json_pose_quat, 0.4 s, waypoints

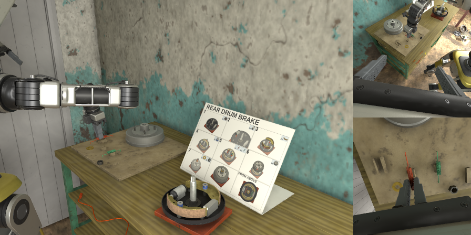R 407 -261 85, 12 -10 -99, -61 -79 0, 10. L 411 123 389, -7 -77 -64, -98 16 -9, 110. Base. Camera -825 -841 631, 93 17 -34, 18 -98 -2
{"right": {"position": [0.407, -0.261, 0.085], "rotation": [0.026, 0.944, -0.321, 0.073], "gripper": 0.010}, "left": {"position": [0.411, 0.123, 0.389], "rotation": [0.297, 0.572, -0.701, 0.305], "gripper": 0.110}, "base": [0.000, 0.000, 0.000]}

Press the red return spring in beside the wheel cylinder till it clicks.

{"right": {"position": [0.395, -0.276, 0.092], "rotation": [0.026, 0.944, -0.321, 0.074], "gripper": 0.000}}
